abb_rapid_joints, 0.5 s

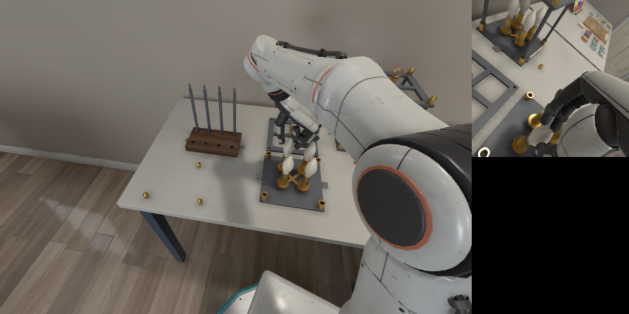R joints -40 15 91 -62 103 81, 532 253 996, -4 8 -100, 38 -92 -9, 29, tips 21 41 177, 33 92 178, 8 92 178, -14 58 88, -30 56 80. Torso joints 424. Base. Head 27 49. Camera 11 192 1487, 58 29 -76, 45 -89 0
MoveAbsJ [-40.0,15.4,90.7,-62.2,103.1,80.9], vmax, fine, tool0;
g_MoveTo 29.5;
Set_thumb [21.3,40.9,176.6];
Set_index [33.4,91.8,178.4];
Set_middle [8.3,91.5,178.4];
Set_ring [-14.0,57.6,88.1];
Set_little [-30.4,55.9,80.5];
Set_torso [424.5];
Set_base [0.0,0.0,0.0];
Set_head [26.6,49.3];

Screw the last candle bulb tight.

MoveAbsJ [-35.7,0.2,109.2,-47.2,61.5,48.6], vmax, fine, tool0;
g_MoveTo 29.4;
Set_thumb [21.3,40.6,176.6];
Set_index [33.6,91.8,178.4];
Set_middle [8.3,90.9,178.4];
Set_ring [-14.0,57.8,93.1];
Set_little [-29.8,55.9,84.2];
